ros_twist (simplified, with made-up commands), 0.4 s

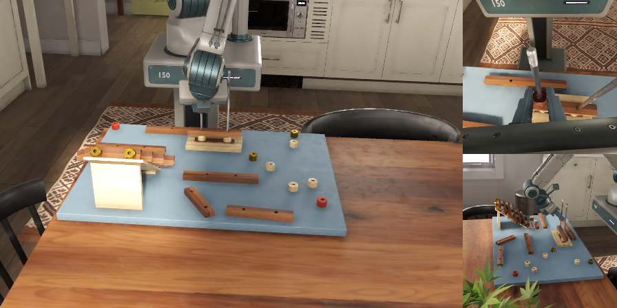R 424 64 888, -71 -10 -70, -15 99 0, 19. Camera 1604 166 1402, -88 -2 -48, -3 100 3

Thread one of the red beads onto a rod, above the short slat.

twist: {linear: {x: 0.000, y: 0.001, z: -0.095}, angular: {x: 0.00, y: 0.00, z: 0.00}}
gripper: {position: 0.000}
